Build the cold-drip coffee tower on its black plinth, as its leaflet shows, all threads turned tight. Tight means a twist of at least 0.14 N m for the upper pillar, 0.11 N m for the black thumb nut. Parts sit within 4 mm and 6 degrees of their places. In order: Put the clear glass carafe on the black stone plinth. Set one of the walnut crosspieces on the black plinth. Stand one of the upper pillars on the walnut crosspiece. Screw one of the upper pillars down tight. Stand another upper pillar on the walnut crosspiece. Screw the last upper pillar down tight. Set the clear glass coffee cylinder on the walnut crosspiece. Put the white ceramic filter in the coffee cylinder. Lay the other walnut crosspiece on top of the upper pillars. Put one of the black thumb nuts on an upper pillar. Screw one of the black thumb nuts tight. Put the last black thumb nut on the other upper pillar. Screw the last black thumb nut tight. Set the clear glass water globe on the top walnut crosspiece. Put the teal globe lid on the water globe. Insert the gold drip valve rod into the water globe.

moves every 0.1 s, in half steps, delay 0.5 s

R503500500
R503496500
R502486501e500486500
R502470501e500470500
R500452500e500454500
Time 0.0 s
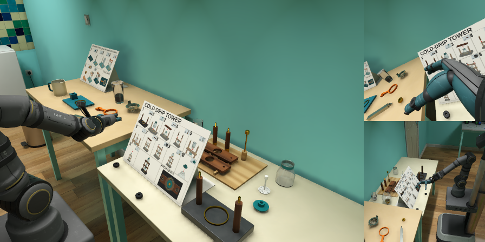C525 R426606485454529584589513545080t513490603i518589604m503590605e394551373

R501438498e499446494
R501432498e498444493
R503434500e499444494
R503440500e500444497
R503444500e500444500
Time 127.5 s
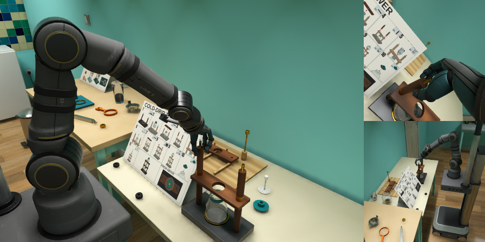C525 R518610429498600500564501577029t512519604i518561606m503561605e448518377

R501502496501352498500
R499502497500352500500
R499500497500352500500
R499500497500352500500
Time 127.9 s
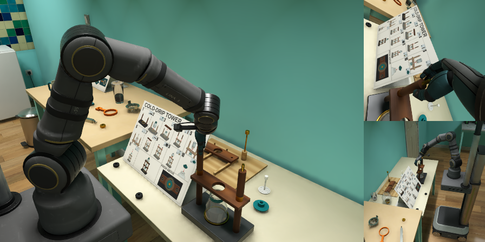C525 R518609430499600501498499600029t512519604i518561606m503561605e462523373

R501498498500360500500
R500498500500398500500
hold
hold
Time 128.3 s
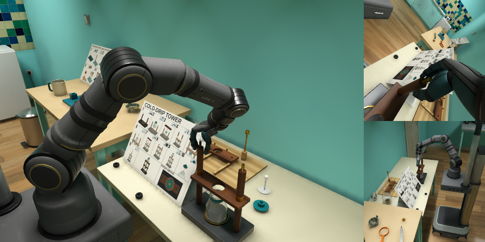C525 R518609430500600501431499573029t512519604i518561606m503561605e479534376

hold
hold
hold
R497500501498502499500t500505500i500494500m500495500
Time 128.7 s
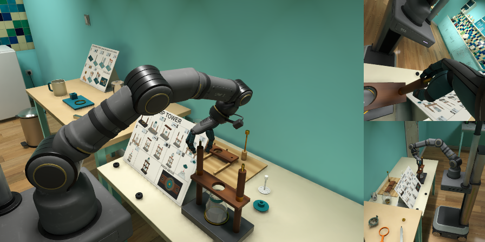C525 R518610429499600501400499493029t512519604i518561606m503561605e486545386

R496500499
R496500499499504497500i500494500m500495500
R497498501499504497500i500498500
R500498500498506499500t501509498i500493498m500497499
R500500500500506500500t502522492i499485494m500493497
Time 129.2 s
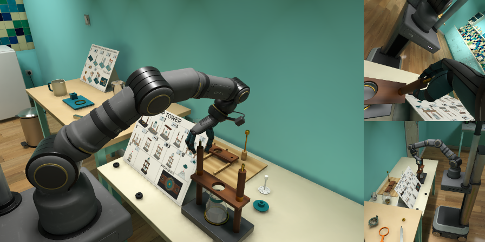C525 R518609429499600501401499484029t512519604i518561606m503561605e486545387

R500500500500506500500t504530487i499480492m500491496
R498498499500512500500t503526489i499482493m500494497
R497498501500548500500t503525490
R497498501500592500500t503522492i499484494m501497499
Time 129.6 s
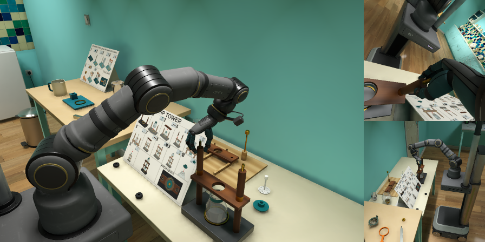C525 R517609429500600500401500485020t513522604i518555606m503556605e485544387

R499498502500626500500t503519493i499487495m501498500
R499498502502642501500t503515495i499489496m500499500
R499498502502646501500t503512496i499492497m500500501
R500498500502646501500t503510497i499493498m500501500
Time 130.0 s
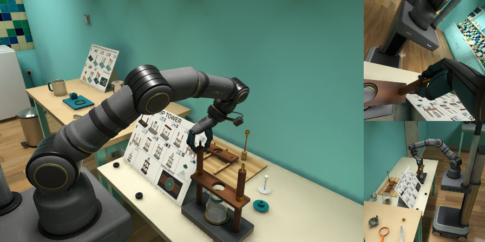C525 R518610430500600500401500489014t512525604i518553605m503551603e485544386

R500498500502646501500t503509498i499494499
R502498501500646500500i499495499m500501500
R500500500500648500500t504513497i499493498m500499500
R501500498500646500500
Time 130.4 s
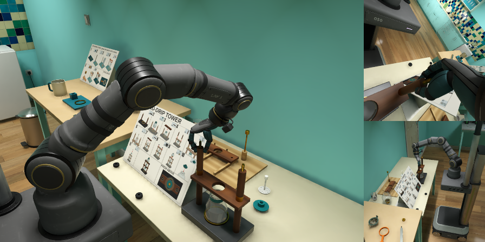C525 R518610430501600500407501536014t511525604i518552605m504551604e481537379

R501500498500634500500
R501500498500620500500t504511497i500494498
R501500498500606500500t504509498i500494498
R500500500501586498500
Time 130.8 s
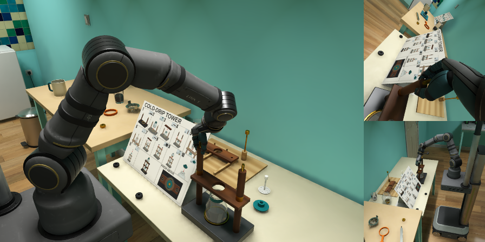C525 R518609430500600500473500596016t511523604i518552605m504552604e467525373

R500500500501568498500
R499500502501554498500t503509498i499491498
R499500502500550500500
R499500502500548500500
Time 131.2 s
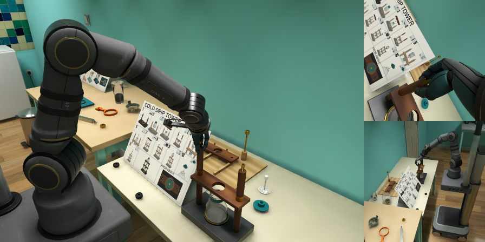C525 R518610429499600499548501588015t511524604i518553605m504552604e451518375

R500500500498554499500t503507498i500493497
R502500501498566499500t502506499i500493498
R503500499498578499500t502505499i499494498m500498499
R503498499498590496500t502507498i499491498m500497499e509508537
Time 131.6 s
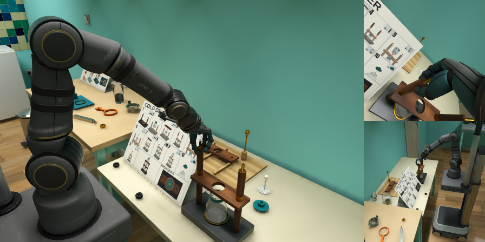C525 R518610429499600500581500559015t513525604i518554606m504553604e445517377

R504500498498610496500t502508498
R504498498497628498500
R502500497498640499500t501508498
R499500497498644499500t500508498i499494498
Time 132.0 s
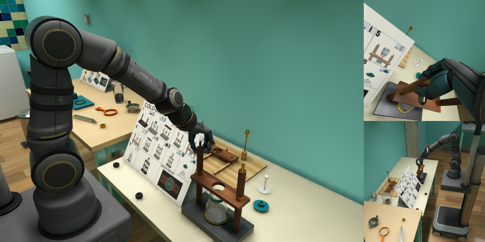C525 R517610429499600500594501533016t513525604i518554606m503554605e443517379

R498500499498644499500t500507498i499495498m500499499
R498500499498646499500t500506499i500496499
R498500499499646502500t500505499i500496499
R496500499499644502500t500507498i500495499
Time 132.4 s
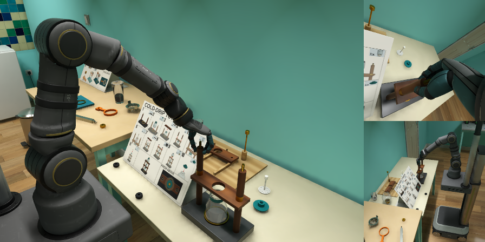C525 R518610430500600501597501476015t514525604i518553606m503553605e446519386

R497500501499644502500
R497500501499634502500i499495498
R497500501499594502500i499494498
R497498501500550500500t500508498i499493498
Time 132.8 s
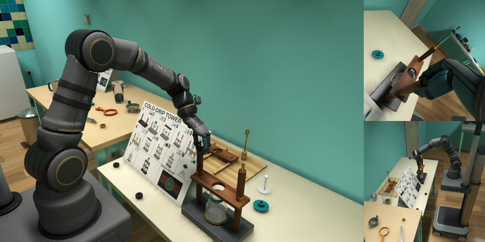C525 R518610429500600501558500418016t514524605i518553605m503553604e455526400

Rt500511497i499492497m500497499
Rt500513496i499491497
hold
R500498500500500500500
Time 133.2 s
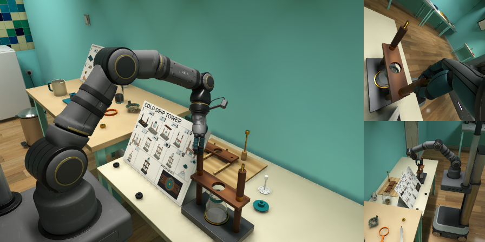C525 R518610429501600500470500405016t514524604i518553606m503553604e465537408

Rt499512496
hold
hold
hold
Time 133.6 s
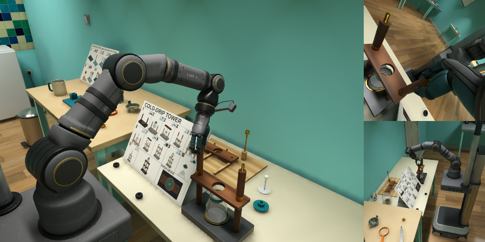C525 R518610429500600500449500414015t514525604i518553605m503552604e468540409

R497498501500496500500t500507499i500495499m500498500
R497500501502494501500t500501500i500499500m500499500
R497500501502492501500t500499500i500501500m500501500
R497500501502484501500t500499500i500502500m500502500
R498500499501446498500t499498500i500502500m500503500
R500498500501404498500t499498500i500502500m500503500
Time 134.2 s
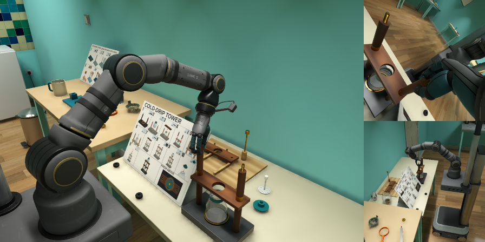C525 R518610429500600499449500414015t513525604i518553605m503552604e468540409

R500498500501370498500t499495500i499505500m500505501
R500498500500356500500t500496500m500505501
R501498498500352500500
R501498498500350500500t500499500
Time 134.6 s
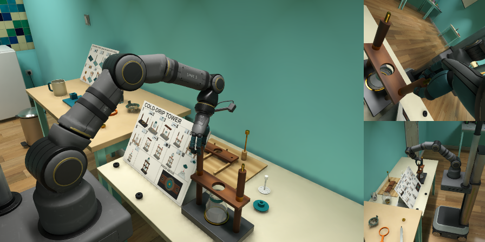C525 R517610429500600500450500413018t514523604i518554606m503553604e468540409

R500498500500350500500
R500498500500350500500
R499500502500352500500
R499500502500356500500m501501500
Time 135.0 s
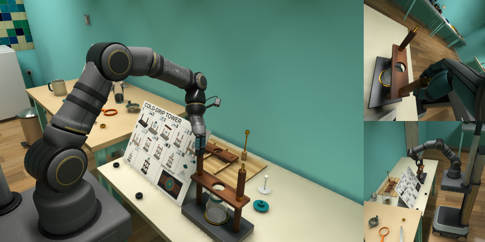C525 R517610429500600501510501401027t513519605i518559606m503558605e459532406

R497500501501378498500
R500500500501404498500
R500500500501424498500
R502500501500434500500
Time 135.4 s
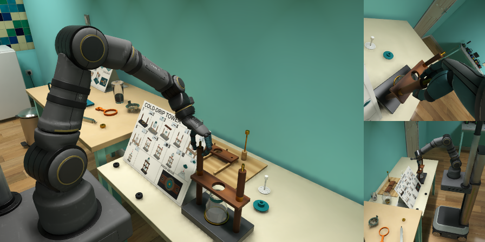C525 R518610429500600501575501434029t513518605i517560606m503560605e449521393

R502500501500438500500
R503498499500444500500
R504498501501446498500
R503498499501448498500
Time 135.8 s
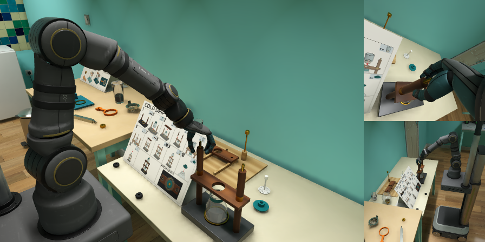C525 R517610429499600500599501510030t513518605i517560606m504561605e443517382

R503498502501450498500e520502484
R503498502501450498500
R502498501502438501500
R502498501502410501500
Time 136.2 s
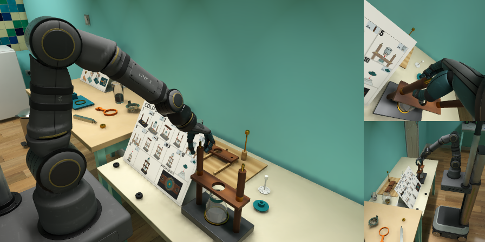C525 R517610429499600500589501545030t513518605i517560606m504561605e443517379

R502498504503384499500
R502498504503364499500
R502498501503354499500e609546476
R501500498503350499500
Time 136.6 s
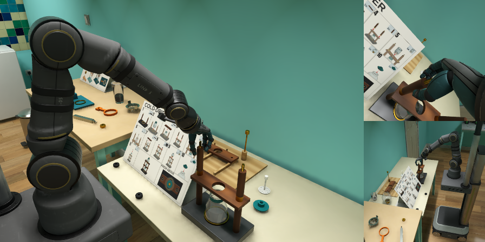C525 R517610429500600499574501567030t513518605i517560606m504561605e445517377

R501500496503350499500
R501500496500352500500
R499500497500352500500
R501502498500352500500
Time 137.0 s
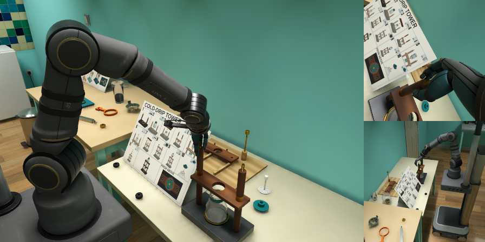C525 R517610430500600500526500597030t513518605i517560606m504561605e456520374

R501502498500352500500
R501500498498352499500
R498498499498366499500
R497498501497408501500
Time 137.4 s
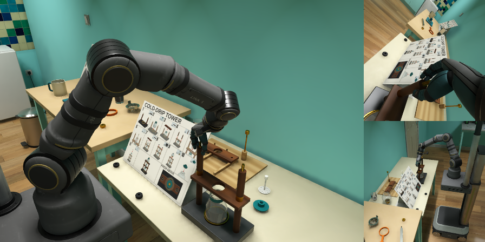C525 R517610430500600501444499583030t513518605i517560606m504561605e474530373

hold
R500498500
R501498498500496500500
hold
